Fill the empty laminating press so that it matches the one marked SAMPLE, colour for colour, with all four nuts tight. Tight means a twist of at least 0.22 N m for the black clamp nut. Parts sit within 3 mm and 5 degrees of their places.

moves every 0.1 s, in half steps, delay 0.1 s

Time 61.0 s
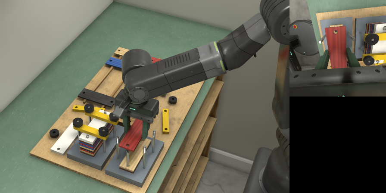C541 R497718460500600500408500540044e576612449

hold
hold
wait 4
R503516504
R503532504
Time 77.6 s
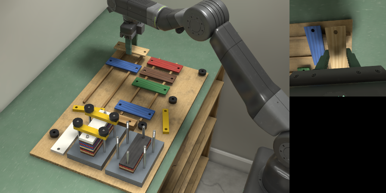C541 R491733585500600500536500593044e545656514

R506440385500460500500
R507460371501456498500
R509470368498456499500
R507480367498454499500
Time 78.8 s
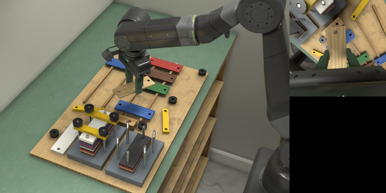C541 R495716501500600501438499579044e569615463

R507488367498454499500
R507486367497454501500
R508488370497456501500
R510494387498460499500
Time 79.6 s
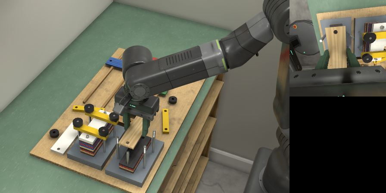C541 R497716460500600501408500540044e577611449

R499508502500500500500
hold
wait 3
R504498502
R504500505
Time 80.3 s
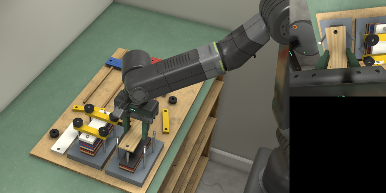C541 R497718460500600500408500540044e576612449

hold
hold
hold
R502512501
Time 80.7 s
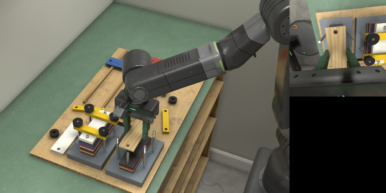C541 R497718461500600500408500540044e576612449

R502526501
R502532501
R502530501
R502542501
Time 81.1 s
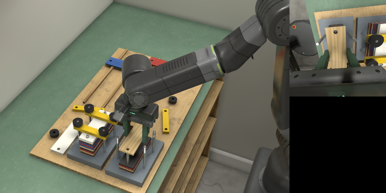C541 R497724461500600500408500540044e572613449

R503554499
R501548498
R502530501500500500512
R502512501
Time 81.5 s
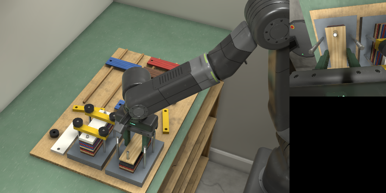C541 R497733461500600500408500540044e567615449

hold
R503500499
R502496501
R502482501
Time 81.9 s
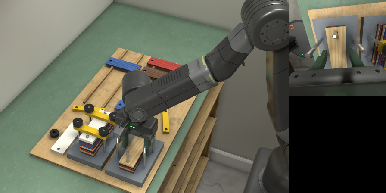C541 R497734461500600500408500540056e566616449

R502462501
R503432499
R502410501
R502420501
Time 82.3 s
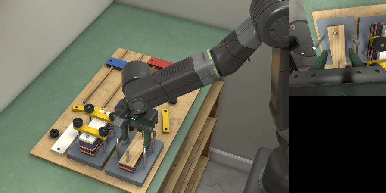C541 R497724461500600500408500540056e571614449

R502446501
R503474499
hold
hold
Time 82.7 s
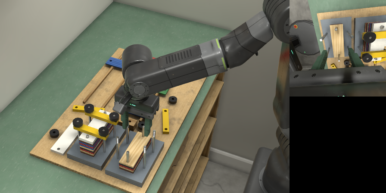C541 R497714461500600500408500540056e577611449

hold
R500492516500512500500
R500488534500528500500
R498498565499556502500
R498512595500584500500
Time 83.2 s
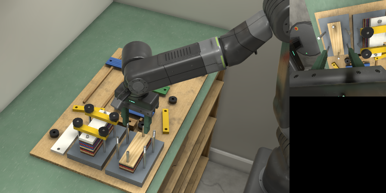C541 R497713464500600500413500549056e577611450

R496520614500600500500
R495526621500606500500
R497532622502608501500
R498542620503604499500
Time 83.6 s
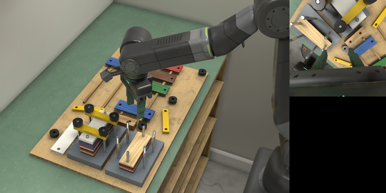C541 R496718490500600499473501596056e570615461

R498558606502594501500
R500570587500578500500
R501564553500548500500
R501550523502520501500
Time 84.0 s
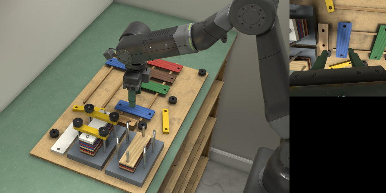C541 R496729509500600499531501595056e562619469

R503526504502506501500
hold
hold
hold
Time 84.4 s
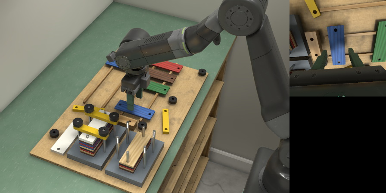C541 R496736512500600500540500592056e558622472

hold
hold
R499498497
hold
R501500498
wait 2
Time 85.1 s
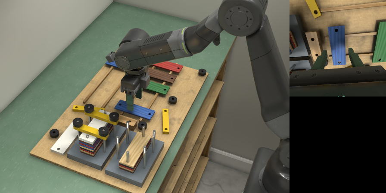C541 R495736512500600500540500592056e558622471

R503512499
R503526499
R503534499
R503532499
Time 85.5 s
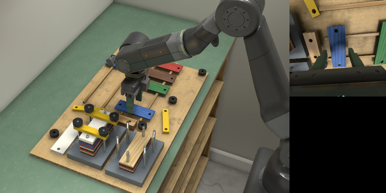C541 R495741512500600500540500592056e556624472

R503524499
R502512501500500500477
R500504500
hold
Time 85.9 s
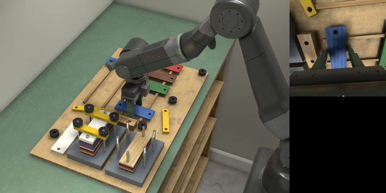C541 R495744512500600500540500592056e554625473

hold
hold
hold
R503494499
R503480499
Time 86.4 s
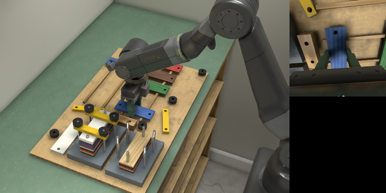C541 R495744512500600500540500592044e554625473

R503460499
R501426498
R500398496500496500500
R503390474500476500500
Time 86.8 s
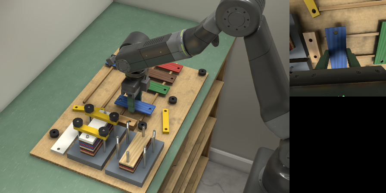C541 R495733512500600500540500592044e561620470

R505400446500454500500
R504426413500428500500
R504454393500408500500
R506478385501398498500
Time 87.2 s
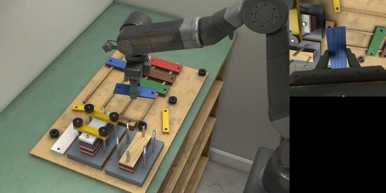C541 R496715498500600500500500600044e572614461

R507490383500396500500
R506494382498396499500
R505496387498400499500
R507506405498416499500
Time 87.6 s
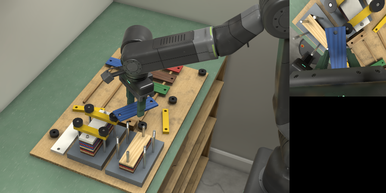C541 R497712473500600501431500572044e577611452

R505514429497436501500
R503524461499464502500
R502530485500488500500
R503522499
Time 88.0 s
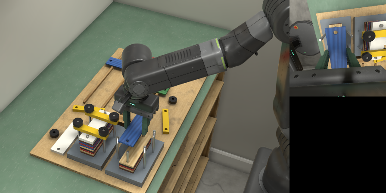C541 R497716460500600500408500540044e576612449

hold
R502498501
hold
R502500501
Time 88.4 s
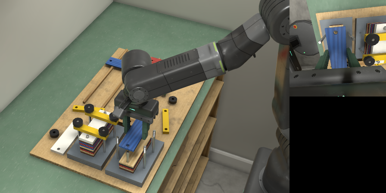C541 R497718460500600500408500540044e576612449

R502514501
R502528501
R502530501
R502528501
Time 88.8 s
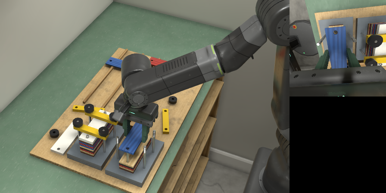C541 R497722460500600500408500540044e574612449

R503536499
R503546499
R502540501499498502500
R502528501499498502512
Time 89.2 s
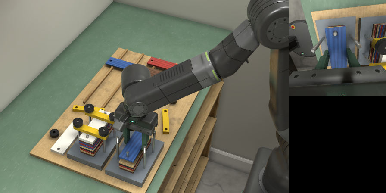C541 R497731460500600500408500540044e568615449

R502512501
hold
hold
hold
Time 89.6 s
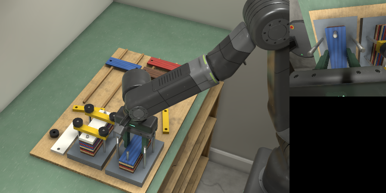C541 R497733461500600500408500540056e567615449

hold
R503496499
R503482499
R502464501
R500436500
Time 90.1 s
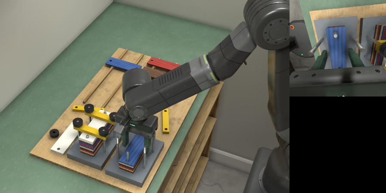C541 R497731460500600500408500540056e570614449

R502418501
R503426499
R502450501
R502476501
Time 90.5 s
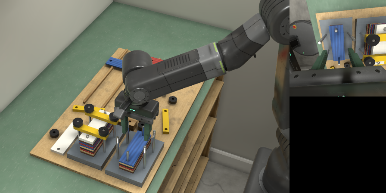C541 R497716460500600500408500540056e577611449

R502492501
hold
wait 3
R502500501
hold
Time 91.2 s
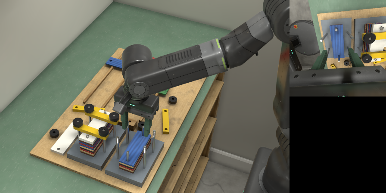C541 R497715460500600500408500540056e578611449

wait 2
R506492517500508500500
R510488540500516500500
R518496574500528500500
R525510603500540500500
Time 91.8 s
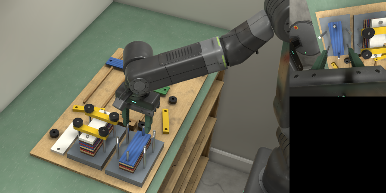C541 R498713466500600500412500547056e579611452

R529518621500548500500
R529522626500550500500
R528522627503550499500
R528522627503550499500
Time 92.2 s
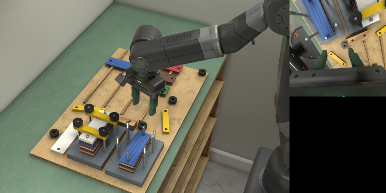C541 R504717491500600499433501574056e576612460

R530522628502550501500
R530522628500550500500
R531522627501550498500
R529524626503552499500
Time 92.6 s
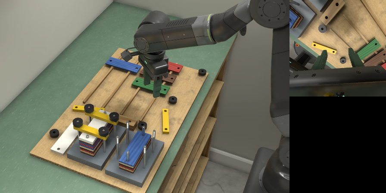C541 R509721515500600499460501592056e573614469

R529522626503552499500
R528522627502550501500
R528522627502550501500
R529522626500550500500
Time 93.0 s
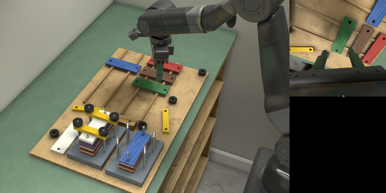C541 R516727546500600499501501600056e567622487

R529524621501548498500
R527528613503544499500
R519530581502534501500
R512526545502520501500
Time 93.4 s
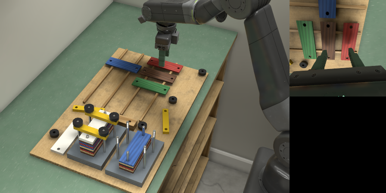C541 R521732568500600499531501595056e565629500

R505514516
R501504503
hold
hold
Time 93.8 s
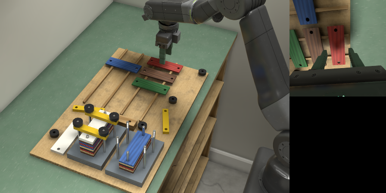C541 R523736575500600500540500592056e564632504

hold
hold
R500496496
R498496495
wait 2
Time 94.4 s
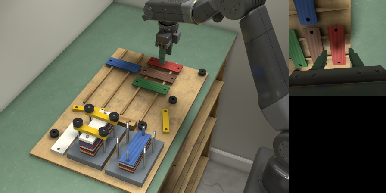C541 R522736574500600500539500592056e564632504

hold
R501512498
R501526498
R503534499
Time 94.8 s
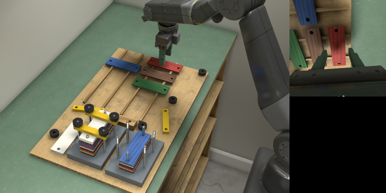C541 R522739574500600500539500592056e563633505

R501530498
R502522496
R502512496500502500477
R501504498
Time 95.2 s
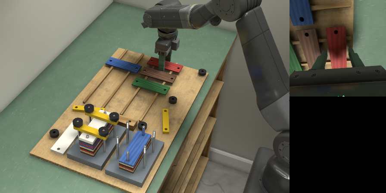C541 R522744574500600500540500592056e562635506

hold
hold
R502494496
R500478496
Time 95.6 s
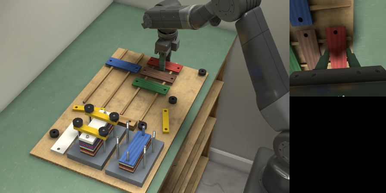C541 R522744574500600500540500592044e562635507

R499458490500496500500
R493434464500486500500
R487420433500474500500
R481424405500464500500
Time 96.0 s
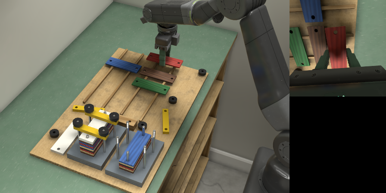C541 R521732567500600500531500595044e565628499

R478440390500458500500
R474456381500454500500
R475464376500452500500
R473470375498450499500
